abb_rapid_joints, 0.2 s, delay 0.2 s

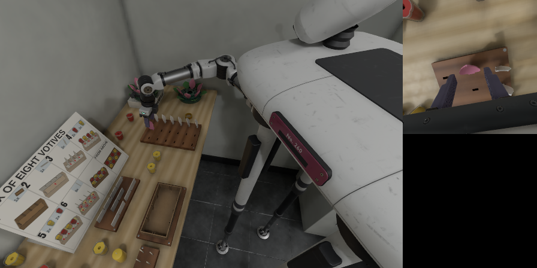R joints -4 97 -95 90 93 -78 33, 619 451 77, 7 13 -99, 88 -48 0, 51. Torso joints 657. Base. Camera -153 407 768, 65 -20 -74, -30 -95 0
MoveAbsJ [-4.4,97.0,-95.4,90.2,92.7,-77.7,33.5], vmax, fine, tool0;
g_MoveTo 50.7;
Set_torso [656.8];
Set_base [0.0,0.0,0.0];

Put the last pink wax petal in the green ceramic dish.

MoveAbsJ [-4.9,96.1,-97.5,89.7,91.8,-75.6,33.6], vmax, fine, tool0;
Set_base [-0.2,-0.1,0.0];
